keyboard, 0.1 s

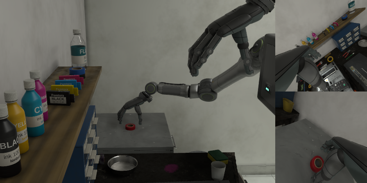R -46 763 1763, -7 100 0, -100 -7 -1, 100, tips 18 -4 148, 25 115 149, 5 114 149, -15 115 145, -33 114 127. L 207 186 760, 0 100 0, 100 0 -3, 114, tips 18 13 147, 25 -124 148, 5 -124 149, -15 -125 145, -33 -123 122. Camera 811, 0 31 95, 100 0 0

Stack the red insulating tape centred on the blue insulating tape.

R> f7 w1 x14 thumb 0 3 0 index 0 -3 0 middle 0 -3 0 ring 0 -4 0 little 0 -3 1
